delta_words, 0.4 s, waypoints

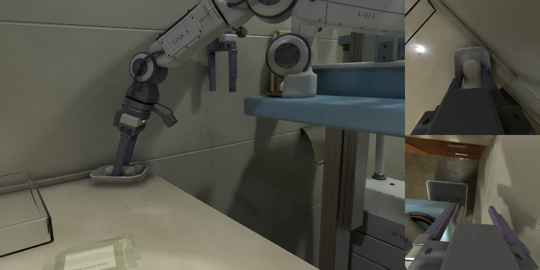R 54 43 880, 0 100 0, -56 0 83, 80. L -200 218 706, -34 94 4, 11 0 99, 44. Camera 248, -1 20 98, 100 3 0

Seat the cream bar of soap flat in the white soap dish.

R right 0 L down 2 close 6
